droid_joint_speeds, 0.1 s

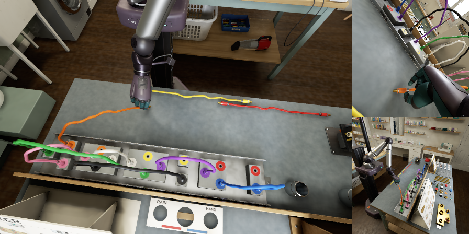R joints -49 54 -39 132 -15 -34 32, 439 48 915, 4 -22 -98, 98 21 0, 10, tips 15 29 124, 15 65 125, 6 43 74, -10 40 66, -21 39 59. Torso joints 803. Base. Camera 751 219 1506, -41 -5 -91, -13 99 1

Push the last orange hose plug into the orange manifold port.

[-0.52, 0.09, -0.19, -0.21, 0.94, 0.98, 0.35, 0.92, -0.010, -0.084, 0.027, -0.010, 0.083, 0.027, 0.000, 0.000, 0.020, 0.001, -0.002, 0.018, -0.001, 0.002, 0.017, 0.000, 0.000, 0.000, 0.00]
